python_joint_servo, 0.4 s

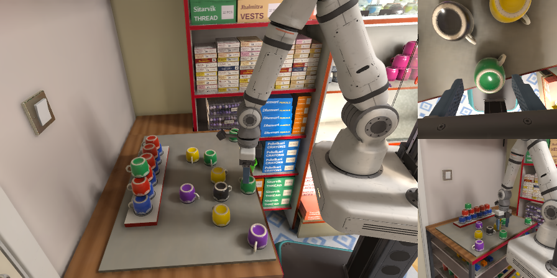R joints -7 24 139 0 17 4, 395 42 893, -1 0 -100, 5 -100 0, 68. Torso joints 539. Base. Camera 366 706 1441, 20 -83 -53, -98 -21 -4
arm.servo_j([-0.126, 0.415, 2.434, -0.003, 0.299, 0.075])
arm.gripper.move(0.068)
torso.move(0.539)
base.move(0.000, 0.000, 0.000)

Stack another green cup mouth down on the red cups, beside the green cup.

arm.servo_j([-0.118, 0.420, 2.465, 0.011, 0.259, 0.000])
